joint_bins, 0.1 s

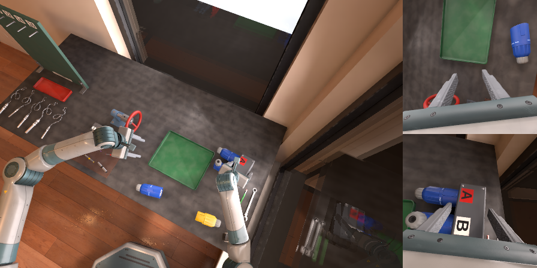R joints 67 45 -53 82 42 -85 42, 813 -460 70, 51 -26 -82, -30 -95 11, 98. L joints 93 20 -80 79 84 -84 151, 750 38 158, 24 -20 -95, -97 -6 -24, 66. Torso joints 576. Camera 472 -341 1199, 38 10 -92, 28 -96 1

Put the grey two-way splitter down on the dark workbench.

130 128 129 129 129 125 127 195 128 128 128 128 128 128 128 131 128
